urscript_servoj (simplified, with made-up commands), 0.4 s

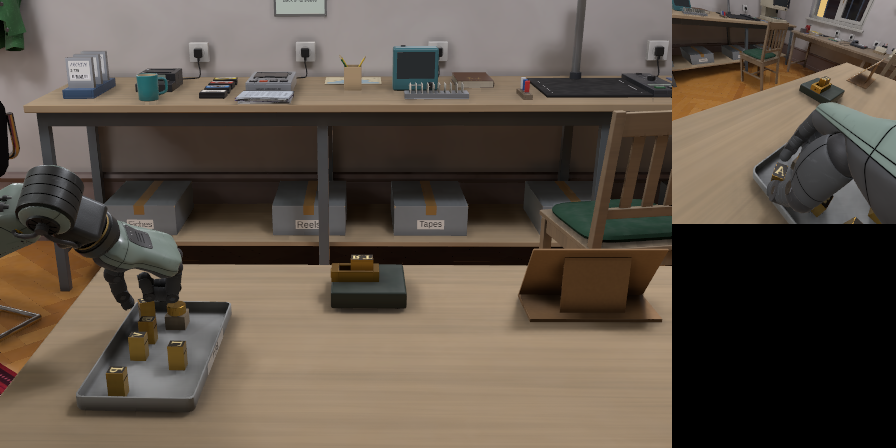R joints 25 5 111 44 -102 -28, 503 -15 48, -18 37 -91, 90 44 0, 18, tips 19 30 149, 20 82 150, 8 52 89, -13 49 79. Torso joints 613. Base. Camera 825 -1101 550, -3 94 -33, 100 3 -1
servoj([0.4374, 0.0934, 1.9386, 0.7600, -1.7850, -0.4842])
rq_move(215)
set_thumb([0.019, 0.030, 0.149])
set_index([0.020, 0.082, 0.150])
set_middle([0.008, 0.052, 0.089])
set_ring([-0.013, 0.049, 0.079])
set_torso([0.613])
set_base([0.000, 0.000, 0.0000])

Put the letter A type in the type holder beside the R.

servoj([0.4364, 0.0881, 1.9216, 0.7563, -1.7694, -0.4990])
rq_move(218)
set_thumb([0.019, 0.032, 0.149])
set_index([0.020, 0.081, 0.150])
set_middle([0.008, 0.053, 0.089])
set_base([0.000, 0.000, -0.0001])
